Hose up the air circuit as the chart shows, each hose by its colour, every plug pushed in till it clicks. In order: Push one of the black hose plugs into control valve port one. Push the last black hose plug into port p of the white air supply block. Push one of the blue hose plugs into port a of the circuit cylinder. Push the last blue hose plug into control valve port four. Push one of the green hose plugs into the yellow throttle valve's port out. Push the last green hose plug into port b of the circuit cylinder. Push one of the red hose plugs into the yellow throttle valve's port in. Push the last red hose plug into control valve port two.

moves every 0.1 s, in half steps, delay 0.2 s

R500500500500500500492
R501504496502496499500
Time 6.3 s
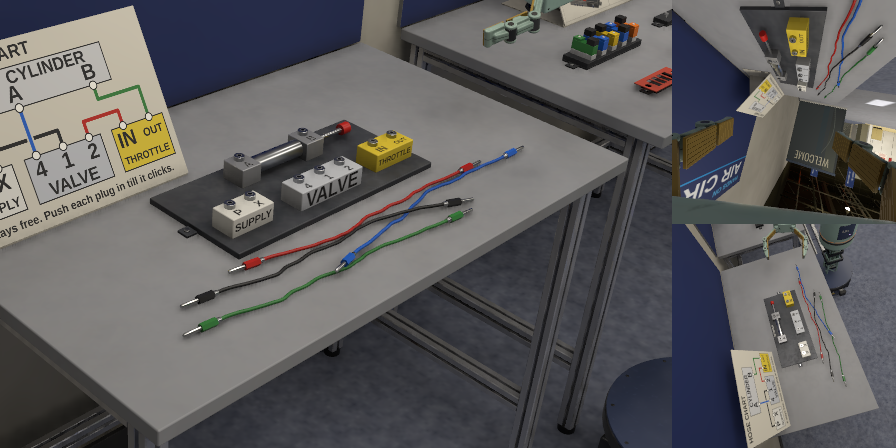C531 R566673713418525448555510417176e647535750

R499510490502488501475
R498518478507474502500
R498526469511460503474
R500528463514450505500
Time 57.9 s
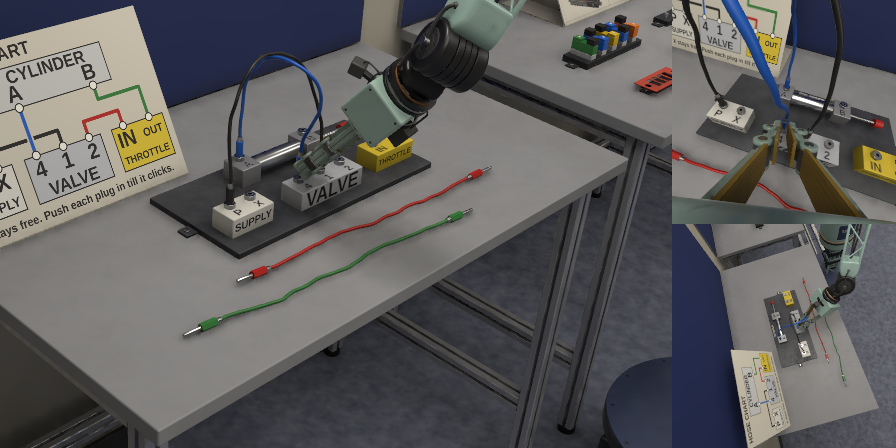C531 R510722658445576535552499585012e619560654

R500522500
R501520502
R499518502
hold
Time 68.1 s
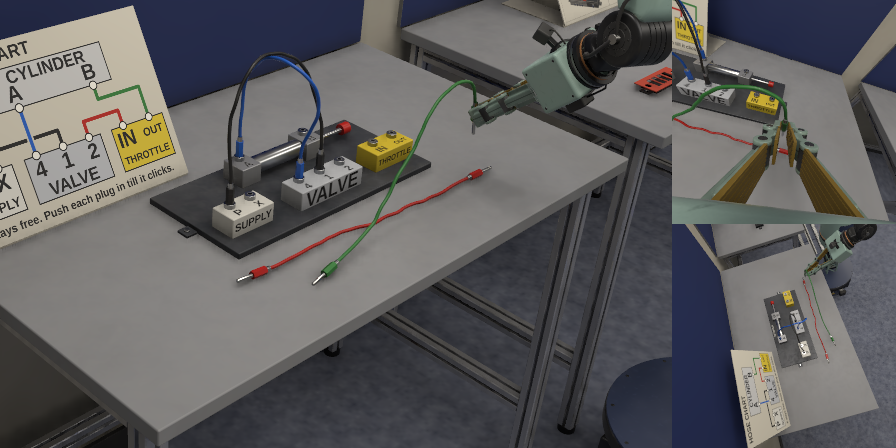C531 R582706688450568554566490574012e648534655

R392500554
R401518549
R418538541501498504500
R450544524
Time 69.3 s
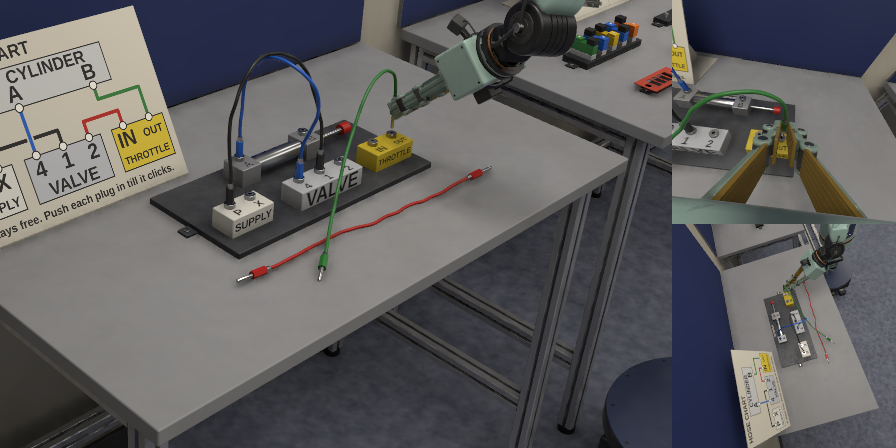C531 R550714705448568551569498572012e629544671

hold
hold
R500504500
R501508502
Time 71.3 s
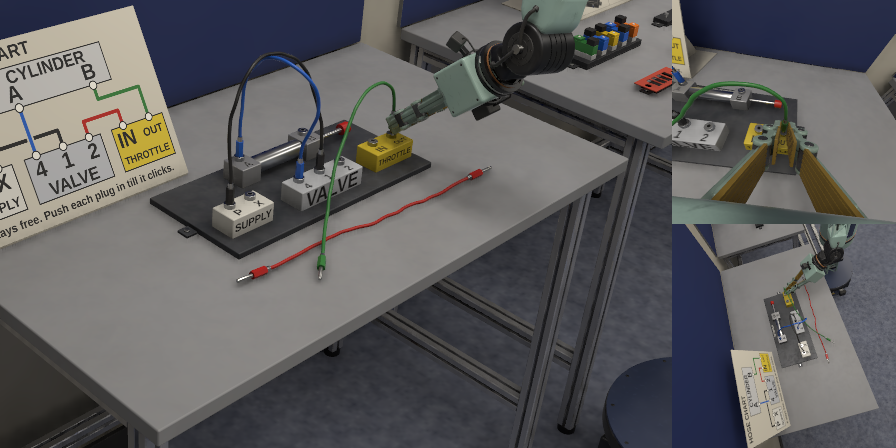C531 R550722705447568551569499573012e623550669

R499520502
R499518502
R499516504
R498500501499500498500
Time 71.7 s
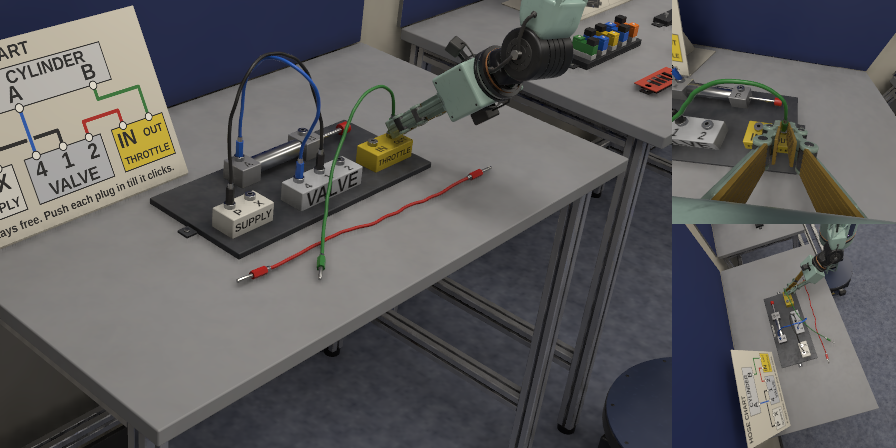C531 R550724705447567552569498572012e622552669

hold
hold
hold
hold
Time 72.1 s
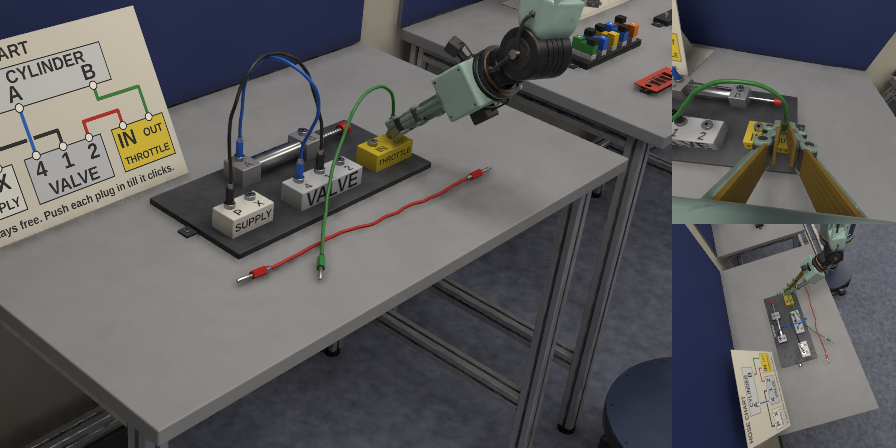C531 R550724705448568552569498572012e622552669

hold
hold
R500498500501498502515
hold
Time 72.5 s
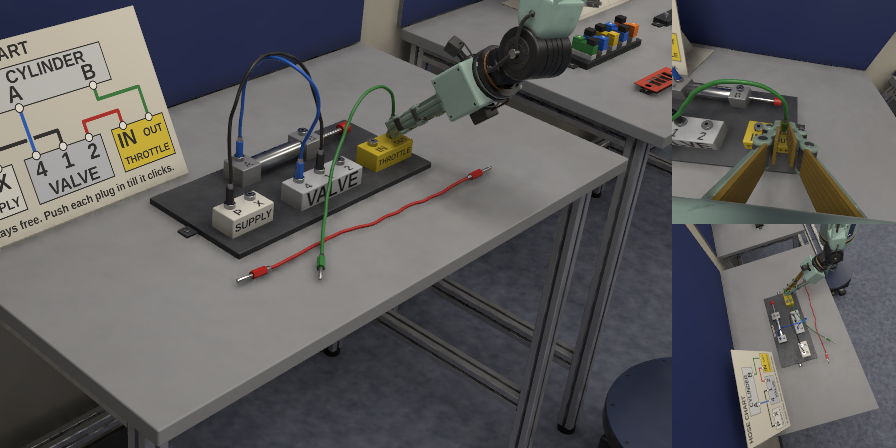C531 R550724705448568552569498572012e622552669

hold
hold
R501498498
R508490492
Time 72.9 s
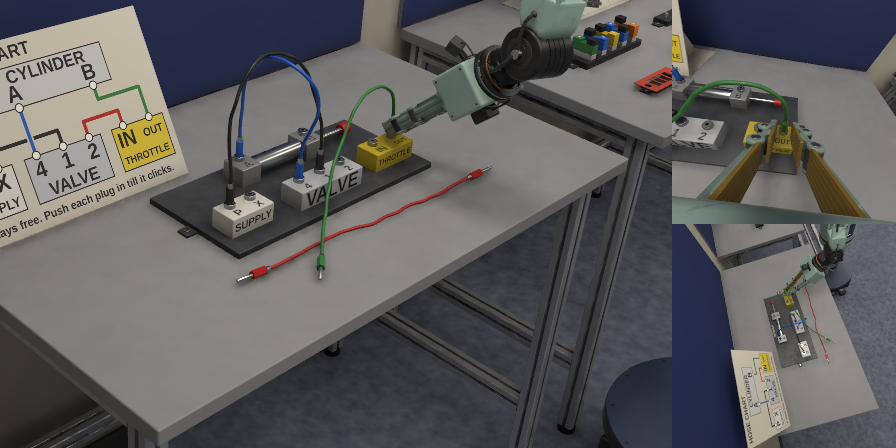C531 R550723705447567552569498573027e622552669

R520478482
R536456465496502499500
R547438452489506499500
R550428441476516494500
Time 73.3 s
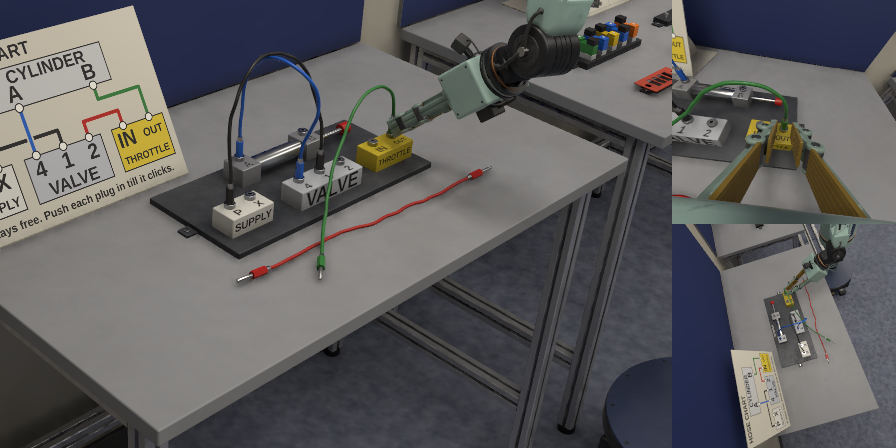C531 R553720702447567552569498573027e624550668

R541434435464522491500
R510450431458524489500
R483472430458522489500
R464488435460520490500
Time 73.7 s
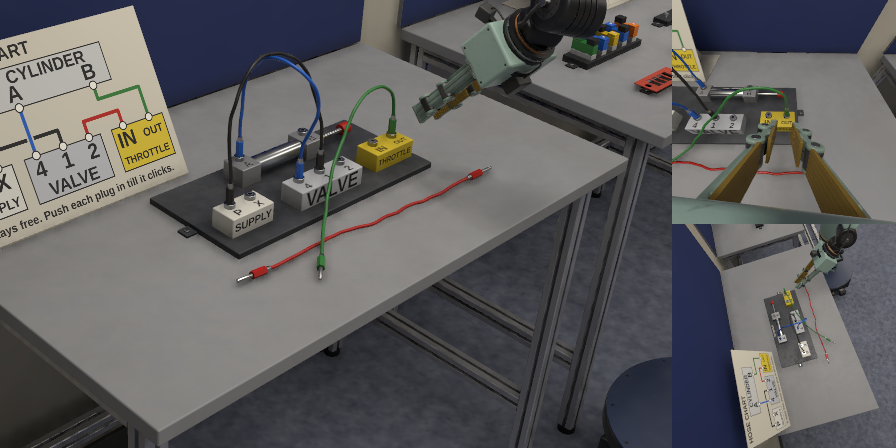C531 R562706690454577544576509564027e642534668

R464492443461518492500
R466494449463518493500
R465496455465516493500
R468498457467514494500
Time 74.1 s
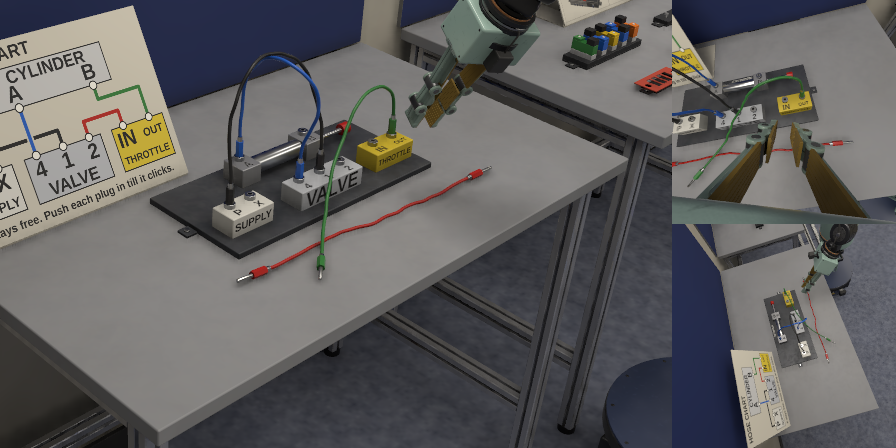C531 R556703677464589528586519548027e647529672

R469498463468514496500
R472498464468514496500
R472498464470512496505
R472498464470512496500
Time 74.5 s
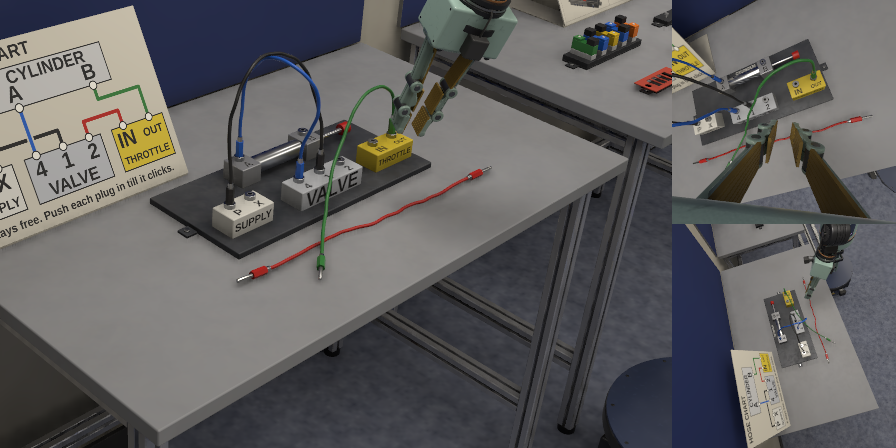C531 R550703668470595513591524533027e645529676

R471500462470514496510
R471500462468514496500
R471500462468514496506
R469500461465516495500
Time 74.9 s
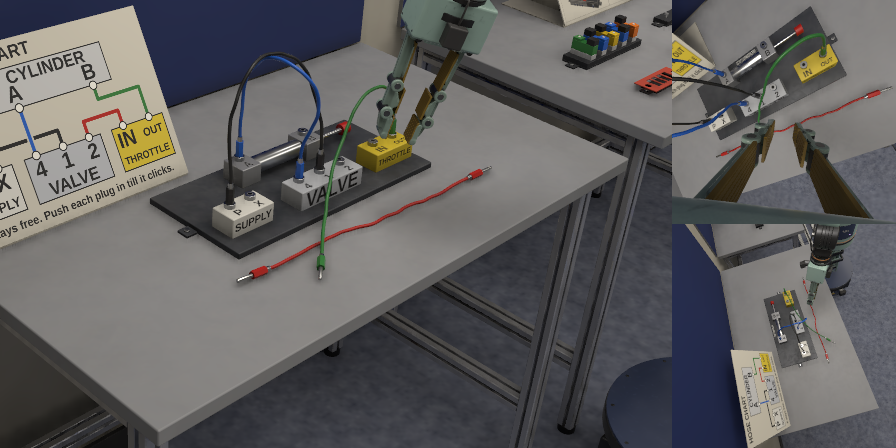C531 R544703661474597497595526518037e642531680

R466502457465516495507
R463504454464518495500
R462504450459518494508
R458508445457520495500
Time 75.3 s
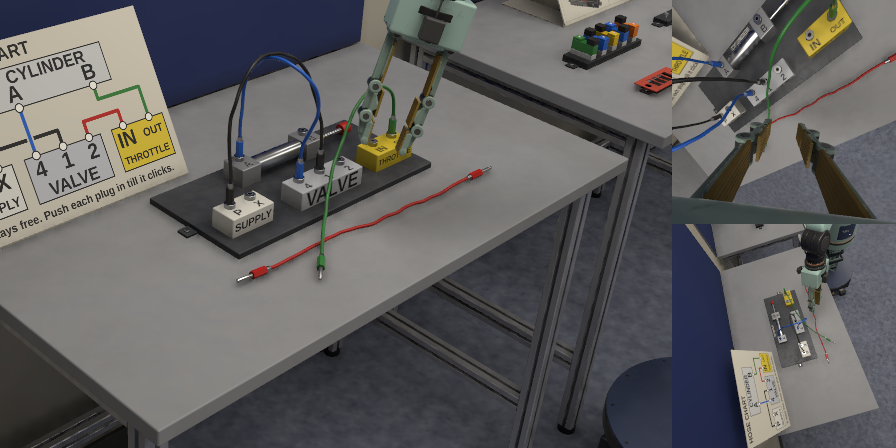C531 R538703652476595480597524501051e637534683

R454510444455522495500
R454518436453522494503
R446524432451524495500
R445538432451524495500
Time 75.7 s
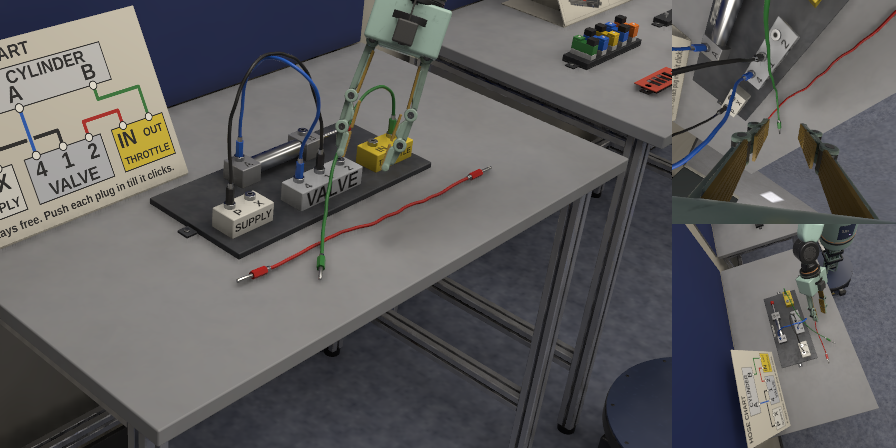C531 R530705641476588459597517480062e629541686

R447554433451524496500
R454558446460520498500
R470552465475510500500
R485532483488504503500
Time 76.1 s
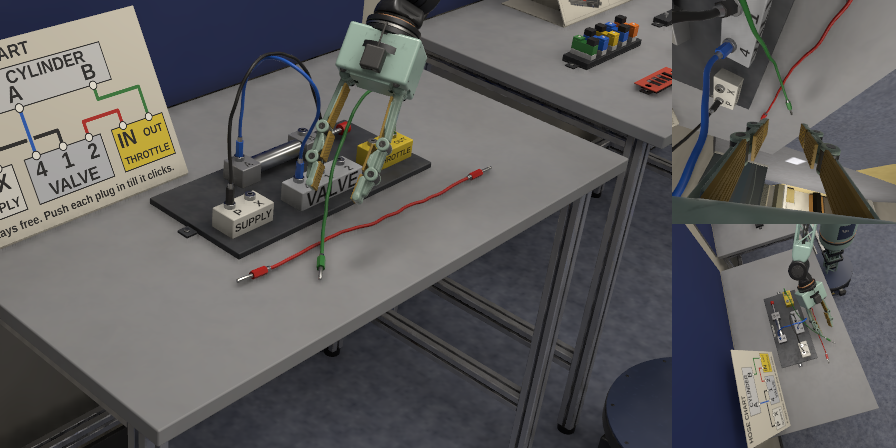C531 R520714627472574439592502461062e615555687

hold
hold
R500500500
R498502501498500501500
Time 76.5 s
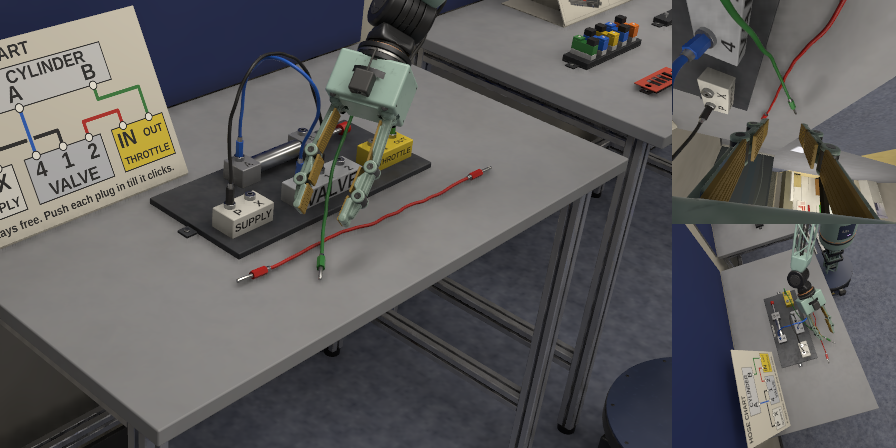C531 R517720623470569434591500458062e608564687

hold
hold
R501506496502492499488
R500514492506484498466
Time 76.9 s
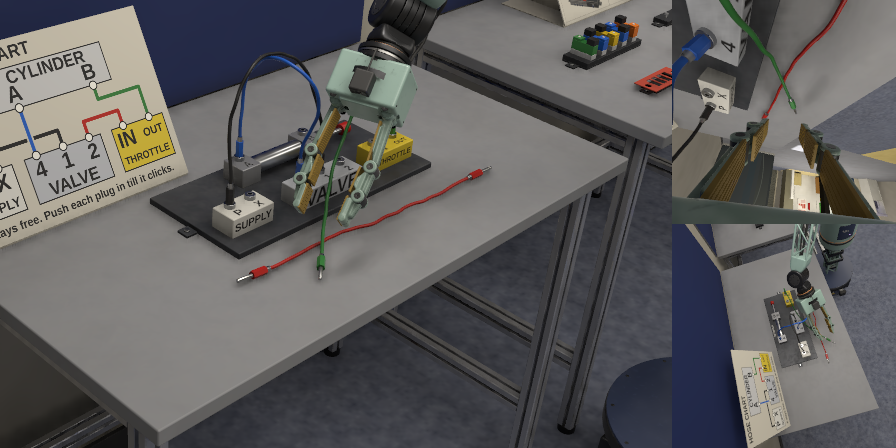C531 R516720624469568434591500458062e608564687

R498524486510474497500
R501530481512464497500
R500536484514458496500
R500538485514460496500
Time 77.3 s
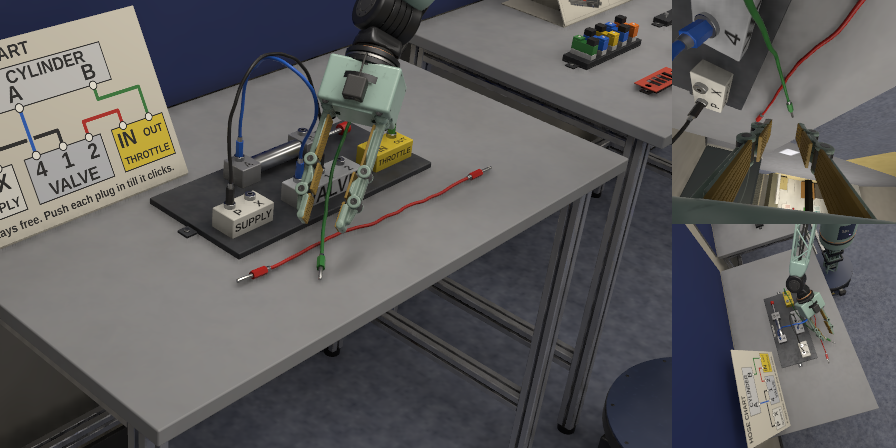C531 R517723621479572433596501471042e605567687

R501538489510472497500
R502540491506486498500
R501538496
R499528498
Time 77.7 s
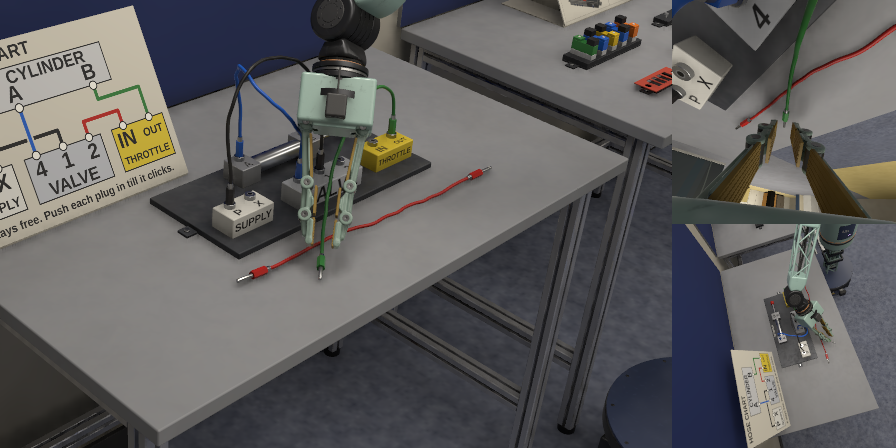C531 R517731619498578437600500496028e599578683

R500518500
R500512500498500501472
hold
hold
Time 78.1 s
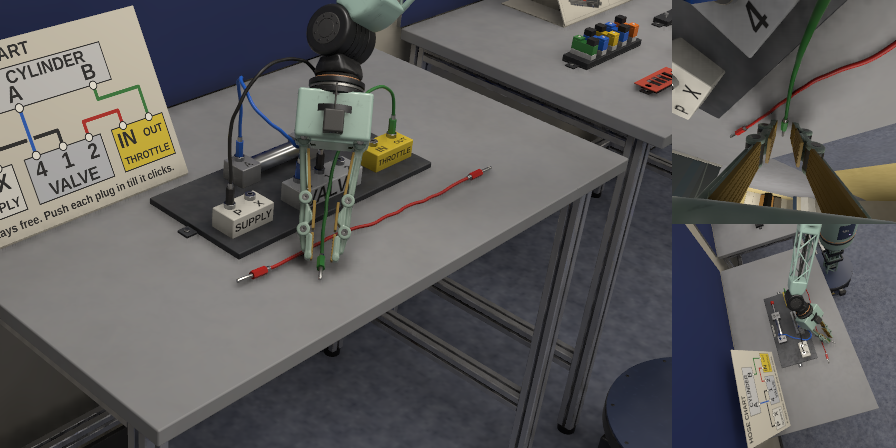C531 R517736618498578437600500497028e596582682

hold
hold
hold
hold
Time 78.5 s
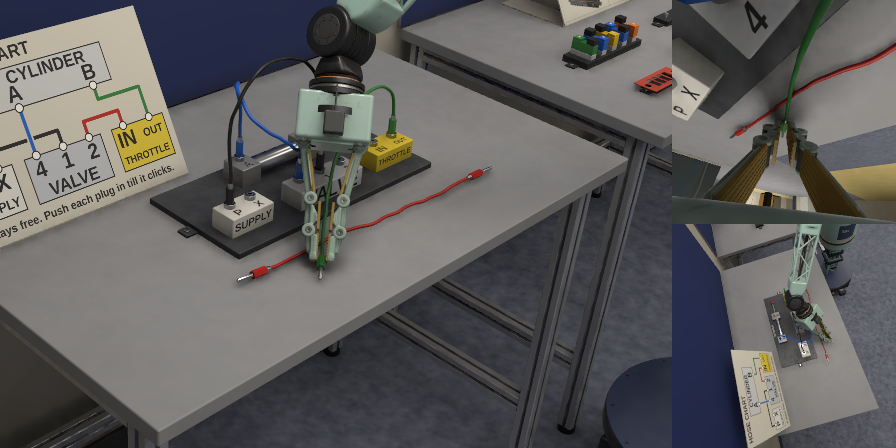C531 R517737618498578437600500497012e596583682

R500500500500500500500
hold
hold
hold
R500484500
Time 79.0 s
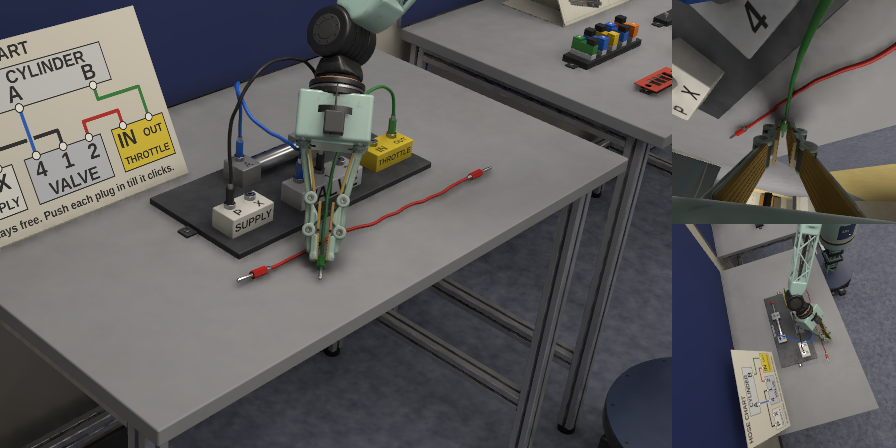C531 R517737618498578437600500497012e596583682

R501464502502498499500
R503436512513492503500
R511422524528482505500
R519426540543478505500
R523442554551478505500
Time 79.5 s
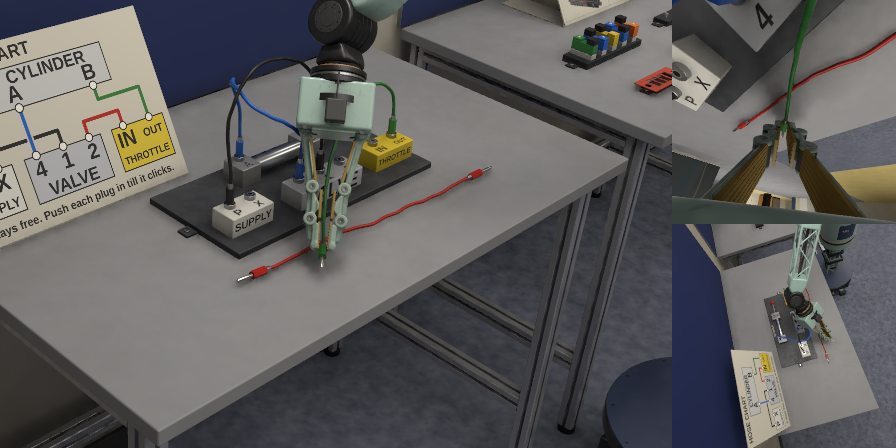C531 R517730619498579439600501498012e599577682

R523462562555478506500
R522472567558478507500
R521480565558480509500
R521482563559482511500
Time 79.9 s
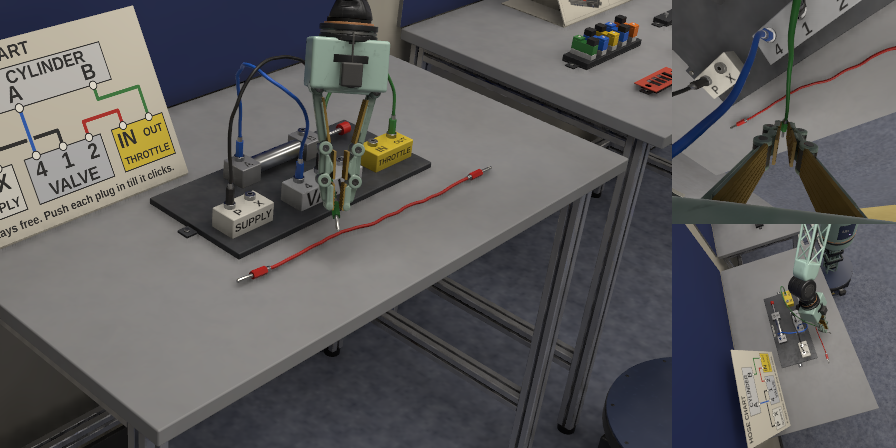C531 R521717630501594465599504514012e610563677

R523484562559482513500
R522484560560480515500
R522484558558478515500
R520482559554478517500
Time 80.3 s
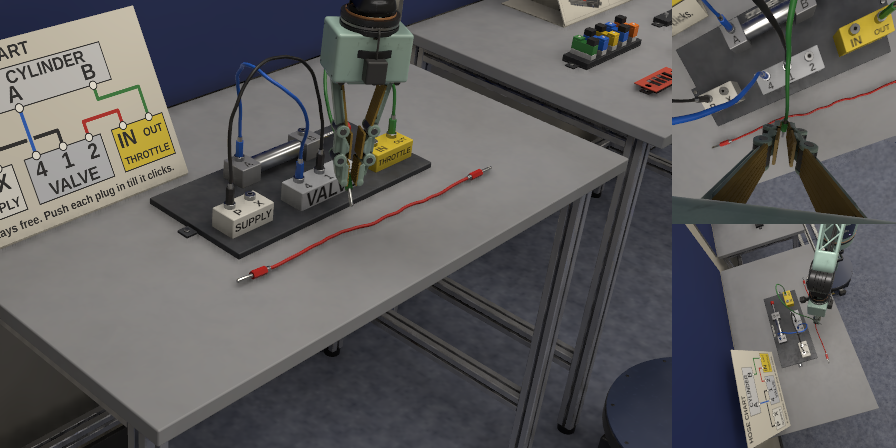C531 R526714643496600500596504529011e618556668

R520482559553476519500
R522484558549474520500
R520482559544474519500
R519482561540474518500
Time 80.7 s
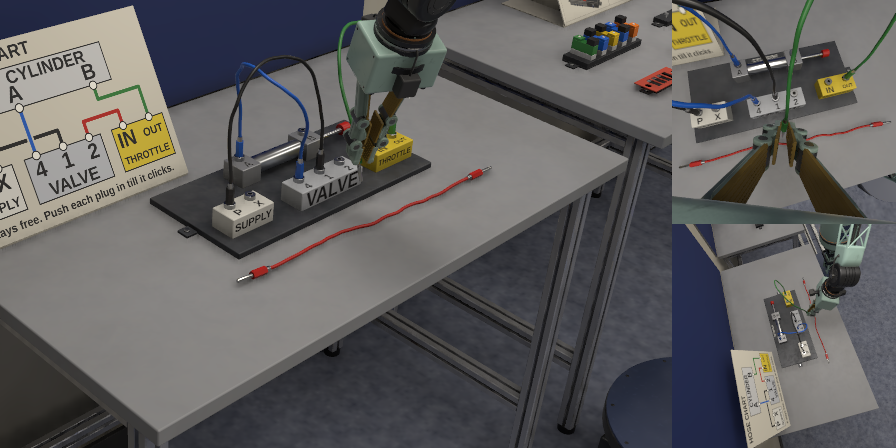C531 R531710656483593532589501545011e626551659

R511484565536472517500
R502486568530472519500
R490488571524472519500
R473494576517474518500
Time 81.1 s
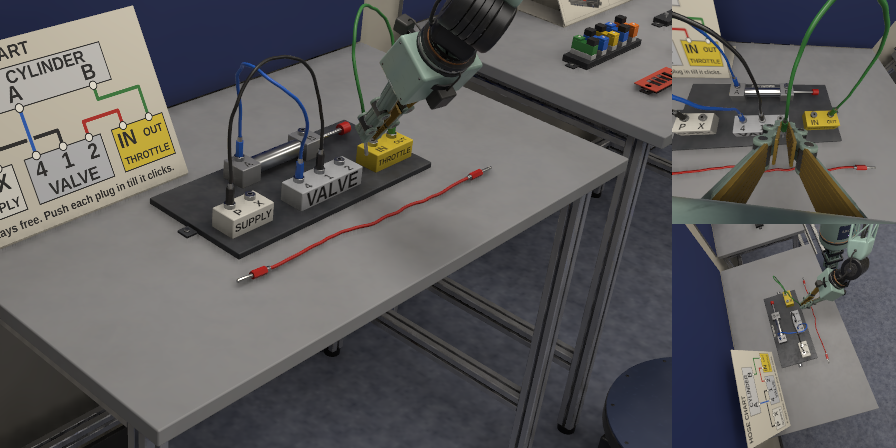C531 R535707669463578550579498562011e631547656

R454498576513478517500
R431506576508484514500
R416512574503490510500
R413524571
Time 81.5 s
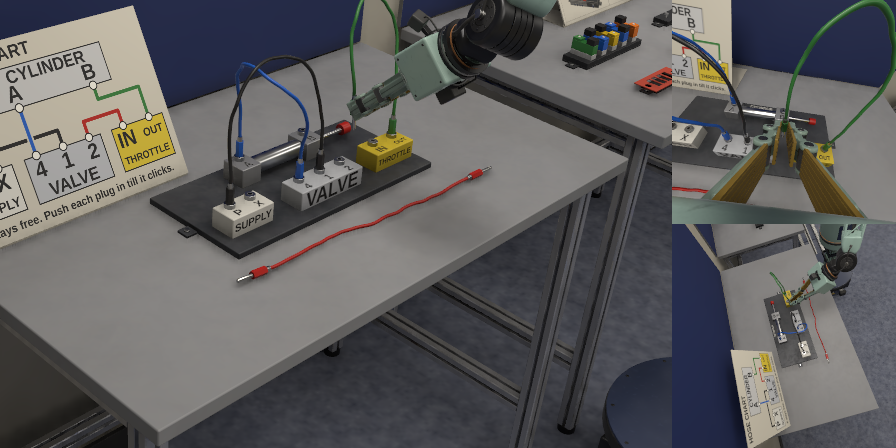C531 R529705684445566551566498575011e630546662

R423534560
R452538536
R481536515
R499520502
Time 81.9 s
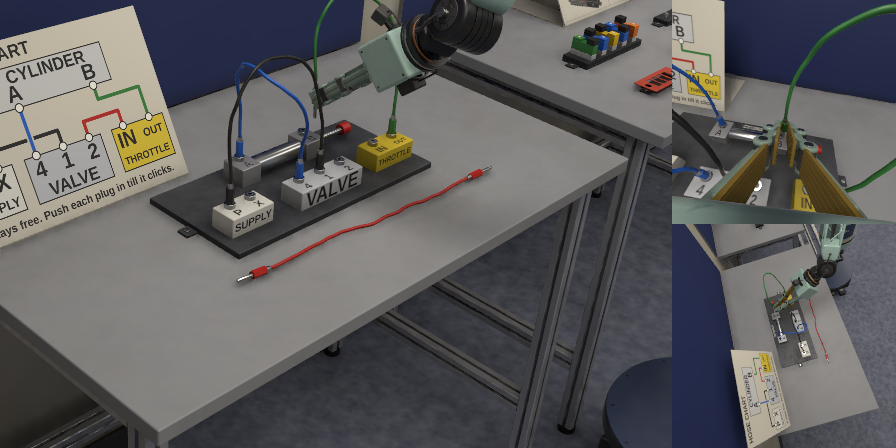C531 R513710699441564549564499577011e620553672

R500510500
hold
hold
hold
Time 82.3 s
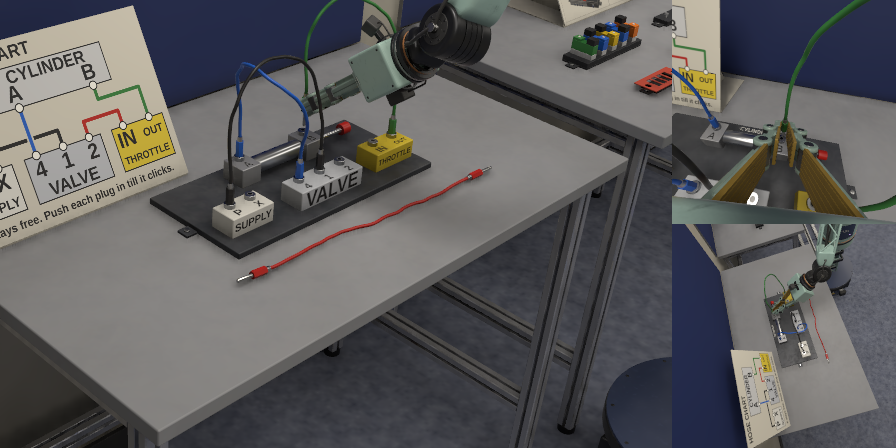C531 R511715701440563549563500578011e616557673

hold
hold
hold
hold
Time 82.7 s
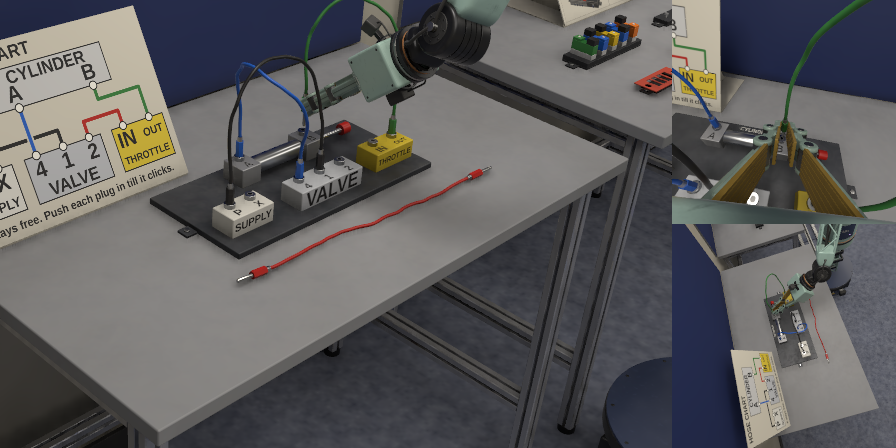C531 R510715701440563549563500578011e616557673

hold
R500504500
R500508500
R498510501
R500510500
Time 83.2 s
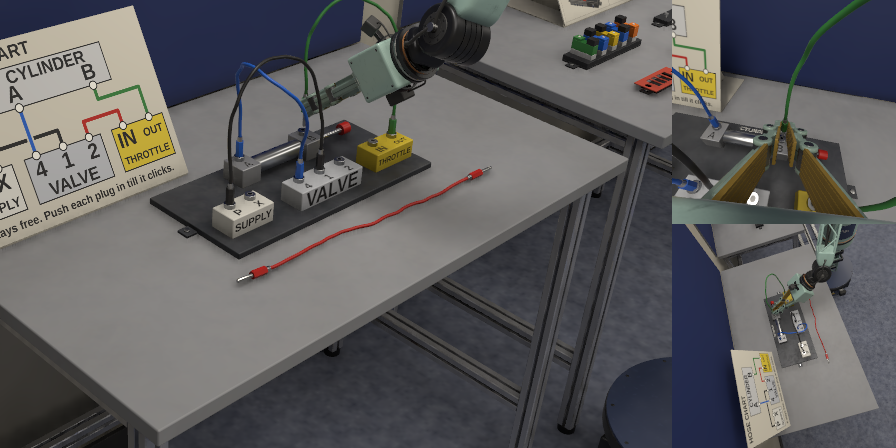C531 R510715701440563549563500578011e616557673

R500510500
R500512500
R500512500
R500512500
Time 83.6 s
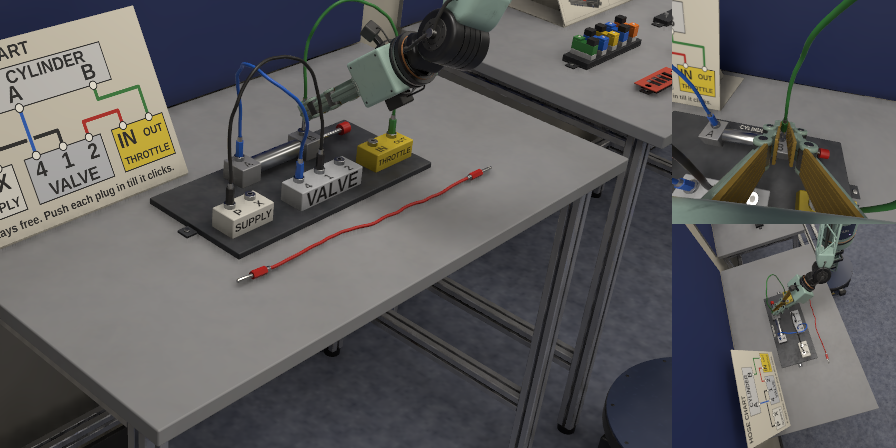C531 R510717701440563549563500578011e614559672

R500512500
R501512502
R501512502
R501512502
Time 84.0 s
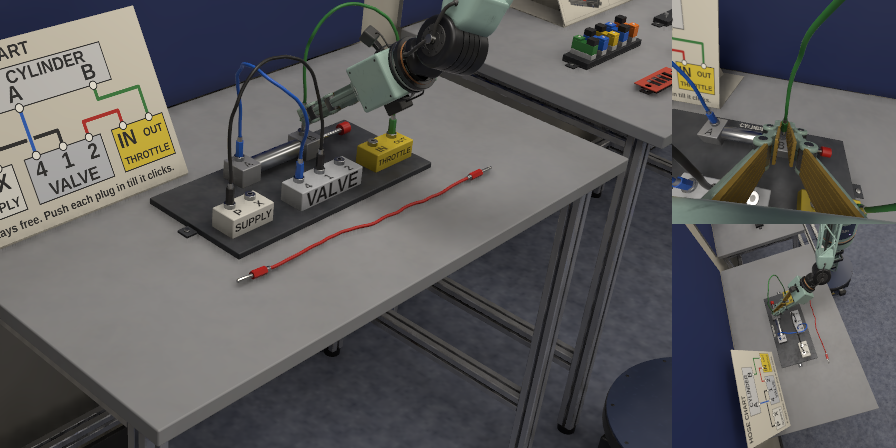C531 R510719701440563549563500578011e613560672

R501514502
R501514502
R501514502
R501518502
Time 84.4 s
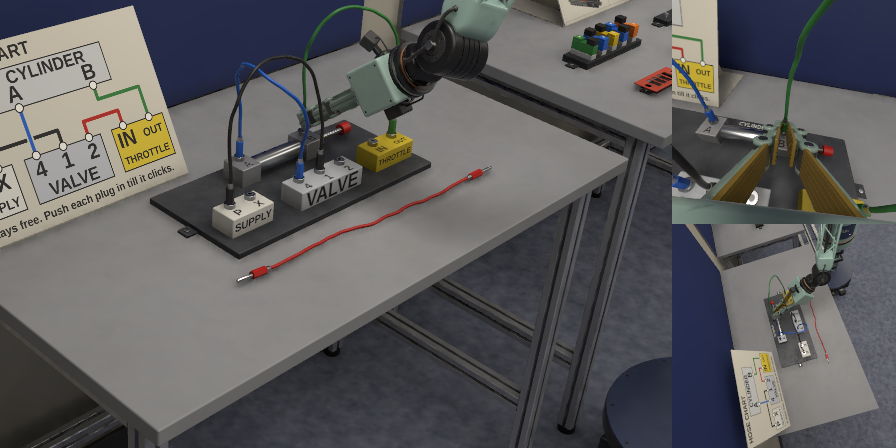C531 R510721701439563549563501578011e612562672

R501520502499500498500
R501520502
R501518502
R501518502
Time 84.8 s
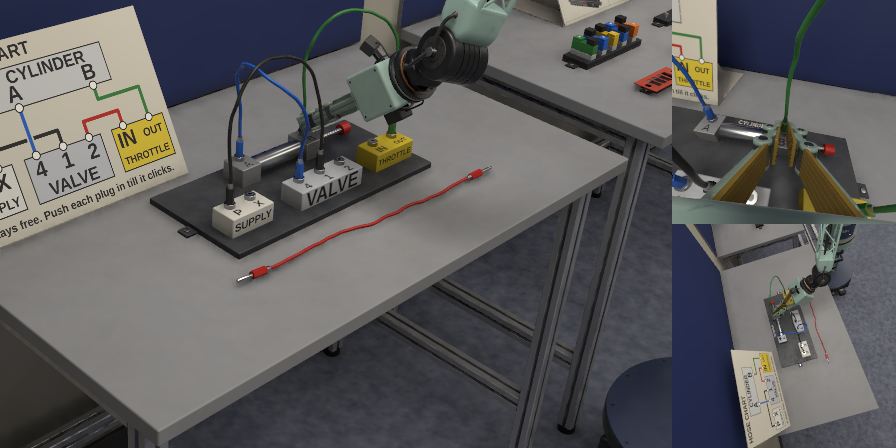C531 R510723701439562549563501578011e611563671

hold
hold
R500510500
R500506500
hold
